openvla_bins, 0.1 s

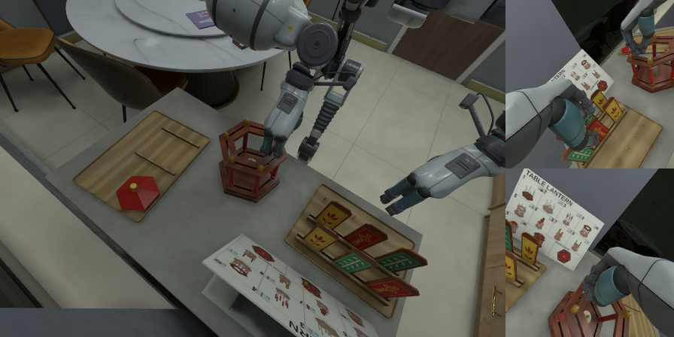R 62 -52 607, -10 52 85, -58 66 -48, 0, tips 22 52 153, 34 64 154, 9 64 154. L 343 67 527, -10 52 85, 86 -39 34, 40, tips 22 -28 153, 34 -88 155, 9 -88 154. Base. Camera 704, 9 -53 -85

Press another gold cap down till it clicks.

121 134 125 128 128 128 0 128 130 127 128 127 127 128 127 128 128 128 128 128 128 128 86 128 128 128 128 128 128 128 128 128 128 128 128
